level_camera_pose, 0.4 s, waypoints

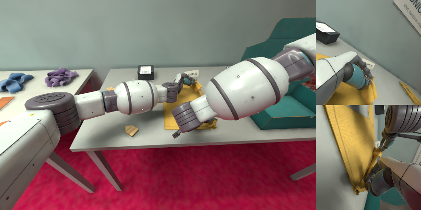R 256 446 401, 81 58 6, -7 0 100, 0, tips 22 53 151, 29 70 154, 6 67 152. L 220 410 673, 88 33 33, 35 1 -94, 0, tips 18 -54 151, 29 -69 154, 6 -69 153. Base. Head -5 42. Camera 492, 0 67 74, 100 0 0
R564611350581558506493500600000t500500500i500500500m500500500 L555603418588533533535501406000t500500500i500500500m500500500 B500500500 E500500

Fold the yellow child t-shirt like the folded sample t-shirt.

R562612350t503520491i500482493m500495498 L550607418582546534539501408000t506479491i500516493m501506497 E499499
